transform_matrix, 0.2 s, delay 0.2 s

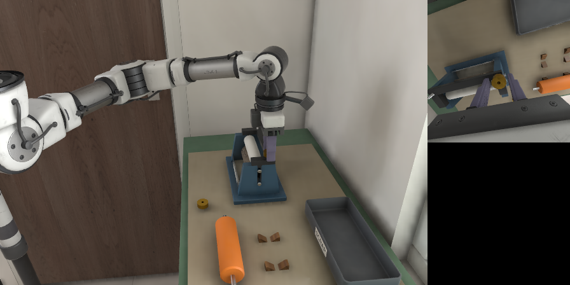R 784 62 150, 1 0 -100, -26 -97 -1, 38. Base. Camera 463 -614 583, 22 85 -48, 96 -28 -5
matrix: 0.965 -0.260 0.015 0.784 -0.260 -0.966 0.002 0.062 0.014 -0.005 -1.000 0.150; gripper: 0.038
base: 0.000 0.000 0.000

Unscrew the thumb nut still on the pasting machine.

matrix: 0.937 -0.350 0.012 0.784 -0.350 -0.937 0.001 0.062 0.011 -0.005 -1.000 0.150; gripper: 0.018
